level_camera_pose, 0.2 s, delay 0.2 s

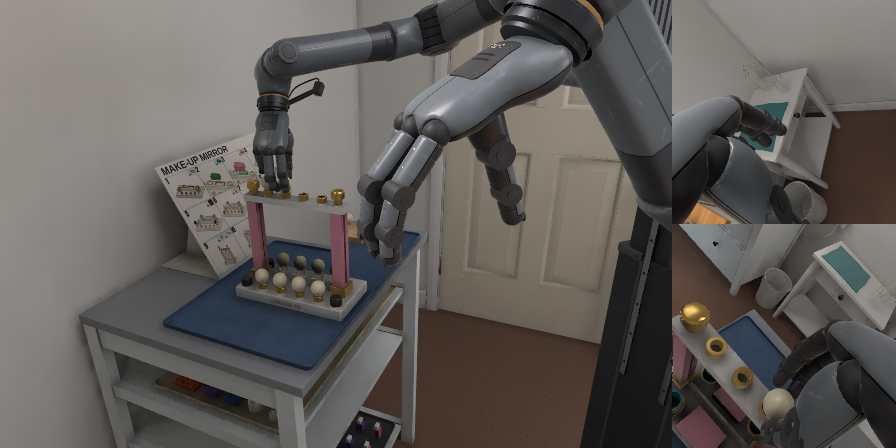R -117 298 962, 7 98 16, -19 17 -97, 30, tips 16 22 124, 26 70 125, 6 68 125, -13 42 58. L 79 147 354, 0 100 0, 96 0 28, 96, tips 17 13 122, 29 -106 123, 6 -107 125, -18 -107 121. Camera 1346, -2 38 92, 100 4 0
R471575491507598516481517403030t500500500i500500500m500500500r500500500 L520537339500600500596500528096t500500500i500500500m500500500r500500500

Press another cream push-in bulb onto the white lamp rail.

R474567496508598515475517405042t501496500i500506500m500508500r500498508
